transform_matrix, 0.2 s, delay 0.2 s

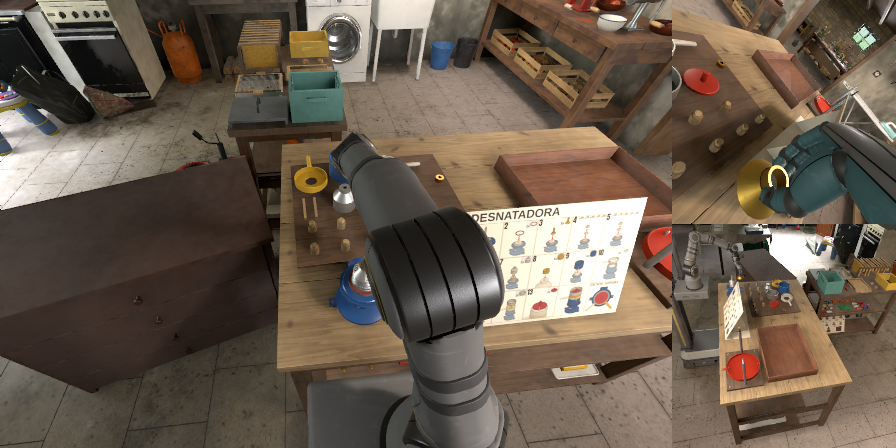R 468 -24 242, 1 0 -100, 18 -98 0, 21, tips 13 22 104, 18 55 105, 3 55 106. Base. Head -6 49. Camera 17 151 741, 66 -7 -75, -10 -99 0
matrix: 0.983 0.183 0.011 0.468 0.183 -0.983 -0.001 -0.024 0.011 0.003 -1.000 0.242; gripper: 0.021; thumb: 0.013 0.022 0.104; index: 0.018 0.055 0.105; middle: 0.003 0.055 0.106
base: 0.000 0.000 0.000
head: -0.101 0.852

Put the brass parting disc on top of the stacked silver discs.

matrix: 0.999 0.037 0.003 0.396 0.037 -0.999 0.000 0.041 0.003 0.000 -1.000 0.231; gripper: 0.006; thumb: 0.014 0.032 0.102; index: 0.017 0.049 0.103; middle: 0.004 0.051 0.103
